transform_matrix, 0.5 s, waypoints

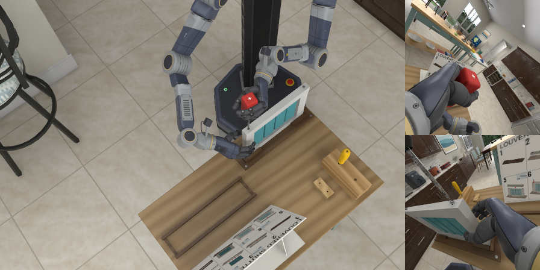R 528 -140 167, -48 74 -47, 84 55 0, 48, tips 15 16 124, 21 79 125, 4 79 125, -12 79 122, -28 81 109. L 545 -171 441, 44 -89 -10, -90 -44 0, 5, tips 15 -31 122, 21 -54 124, 5 -47 121, -12 -52 120, -27 -66 109. Base. Camera 1233 -238 1779, -42 -4 -91, 8 99 -8
right matrix: -0.259 0.835 -0.485 0.528 0.392 0.550 0.738 -0.140 0.883 0.001 -0.470 0.167; gripper: 0.048; thumb: 0.015 0.016 0.124; index: 0.021 0.079 0.125; middle: 0.004 0.079 0.125; ring: -0.012 0.079 0.122; little: -0.028 0.081 0.109
left matrix: 0.043 -0.897 0.440 0.545 -0.092 -0.442 -0.892 -0.171 0.995 -0.002 -0.101 0.441; gripper: 0.005; thumb: 0.015 -0.031 0.122; index: 0.021 -0.054 0.124; middle: 0.005 -0.047 0.121; ring: -0.012 -0.052 0.120; little: -0.027 -0.066 0.109
base: 0.000 0.000 0.000

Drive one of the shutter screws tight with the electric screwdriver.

right matrix: -0.260 0.835 -0.485 0.528 0.392 0.550 0.738 -0.140 0.883 0.002 -0.470 0.167; gripper: 0.016; thumb: 0.015 0.034 0.124; index: 0.021 0.062 0.125; middle: 0.004 0.064 0.125; ring: -0.012 0.063 0.122; little: -0.028 0.066 0.109
left matrix: 0.044 -0.897 0.439 0.545 -0.095 -0.441 -0.892 -0.171 0.994 -0.003 -0.105 0.442; gripper: 0.000; thumb: 0.015 -0.050 0.117; index: 0.020 -0.042 0.120; ring: -0.012 -0.049 0.119; little: -0.027 -0.064 0.108
